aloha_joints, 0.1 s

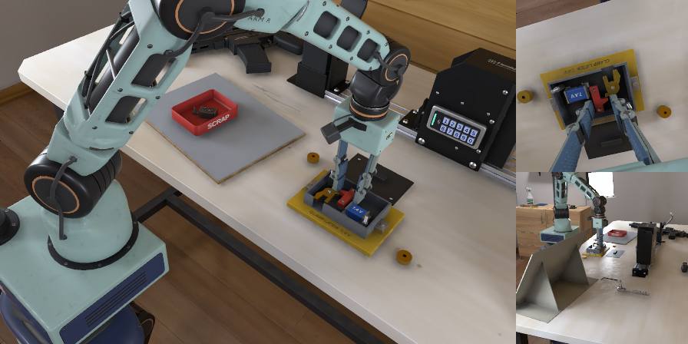R joints 64 29 40 103 -21 56 -16, 430 -259 50, 0 1 -100, -1 100 1, 35. Torso joints 382. Base. Camera -205 -543 697, 57 46 -68, 65 -76 4
[1.115, 0.506, 0.693, 1.798, -0.374, 0.980, -0.284, 0.25, 0.382, 0.000, 0.000, 0.000]

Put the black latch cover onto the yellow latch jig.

[1.117, 0.502, 0.695, 1.795, -0.370, 0.985, -0.287, 0.30, 0.382, 0.000, 0.000, 0.000]
